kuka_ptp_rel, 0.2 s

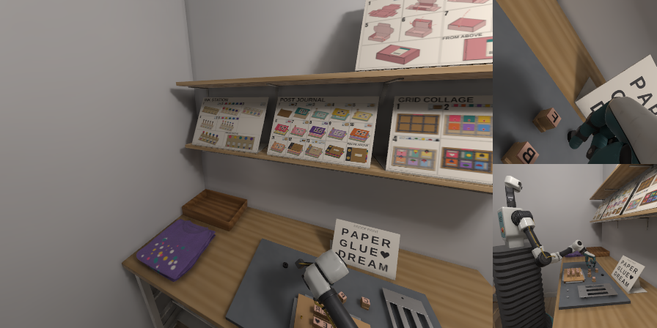R joints 3 27 99 -8 -77 32, 425 -472 89, -13 -26 -96, 84 -54 3, 17, tips 15 24 124, 15 69 126, 7 43 74, -10 40 66, -21 39 60. Torso joints 456. Base. Camera 81 -29 757, 90 -24 -37, -26 -96 0

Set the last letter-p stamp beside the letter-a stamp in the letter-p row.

PTP_REL {A1 4.34, A2 -2.66, A3 -4.25, A4 -5.72, A5 -10.95, A6 15.60}
GRIP(17.4)
